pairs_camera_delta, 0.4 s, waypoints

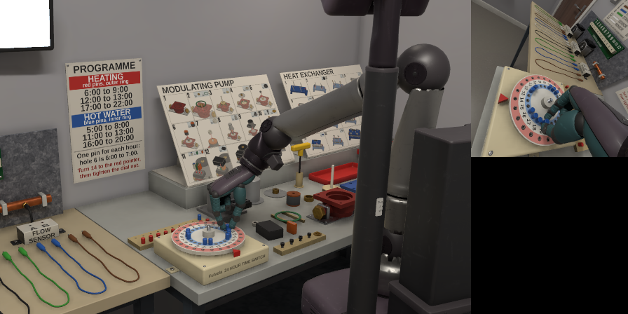R -19 153 1289, -1 96 29, -98 4 -19, 0, tips 14 36 124, 16 56 125, 7 45 63, -10 43 56, -22 42 51. Base. Camera 585, 1 -96 -28

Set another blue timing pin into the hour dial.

position x=+0 y=+6 z=+2 thumb thumb_x=+2 thumb_y=+12 thumb_z=-4 index index_x=+1 index_y=-10 index_z=-3 middle middle_x=+0 middle_y=+0 middle_z=+0 ring ring_x=+0 ring_y=+0 ring_z=+0 little little_x=+1 little_y=+0 little_z=+0
